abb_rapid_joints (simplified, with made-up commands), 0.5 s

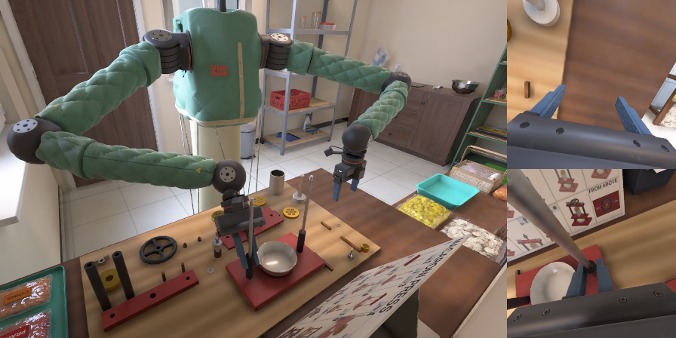R joints 64 45 -83 111 28 -68 72, 824 -151 90, 67 4 -74, 6 -100 0, 18. L joints 70 59 -89 119 72 -83 -104, 637 278 72, -1 4 -100, -25 97 4, 90. Torso joints 730. Base. Camera 1212 -306 571, -81 33 -49, 36 93 3
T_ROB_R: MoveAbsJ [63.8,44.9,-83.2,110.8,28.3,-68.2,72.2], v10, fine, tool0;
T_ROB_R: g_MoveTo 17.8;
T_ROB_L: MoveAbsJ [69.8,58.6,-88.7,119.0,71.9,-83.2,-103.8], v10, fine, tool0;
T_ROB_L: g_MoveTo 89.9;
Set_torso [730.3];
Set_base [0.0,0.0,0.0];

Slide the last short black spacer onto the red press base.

T_ROB_R: MoveAbsJ [63.3,44.7,-83.8,110.1,27.4,-67.4,72.6], v30, fine, tool0;
T_ROB_R: g_MoveTo 0.0;
T_ROB_L: MoveAbsJ [69.9,58.6,-88.7,119.0,72.0,-83.3,-103.8], v10, fine, tool0;
Set_torso [729.3];
